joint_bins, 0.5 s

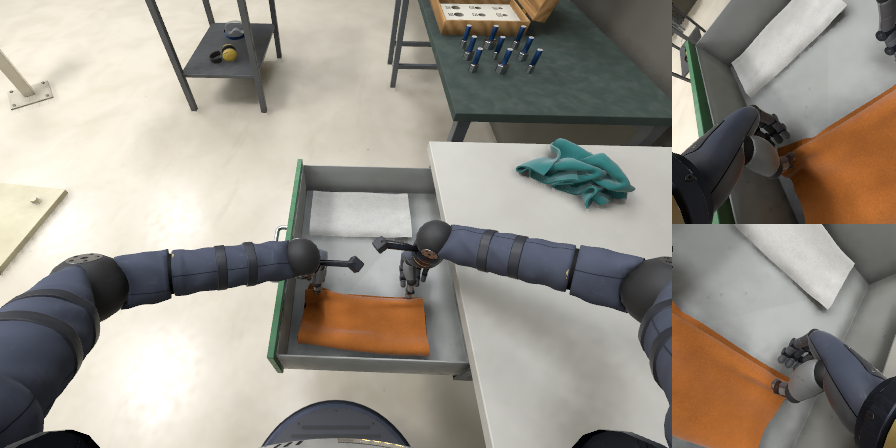R joints 52 38 -90 89 49 -63 63, 454 -175 687, -46 2 -89, 89 -4 -46, 27, tips 15 26 125, 21 68 125, 4 68 125, -13 68 122, -27 70 110. L joints 50 23 -92 89 30 -65 75, 463 42 688, -25 1 -97, -96 9 25, 23, tips 16 -30 123, 21 -68 125, 4 -68 125, -13 -66 121, -28 -68 109. Torso joints 706. Base. Head 0 54. Camera 123 0 1408, 59 0 -81, 0 -100 0

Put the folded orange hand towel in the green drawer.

136 131 127 133 126 128 131 71 128 128 128 128 128 128 128 128 128 128 128 128 128 128 128 133 129 131 132 123 124 128 69 127 136 130 128 127 129 128 128 129 128 126 128 128 126 128 129 128 128 128 128 128
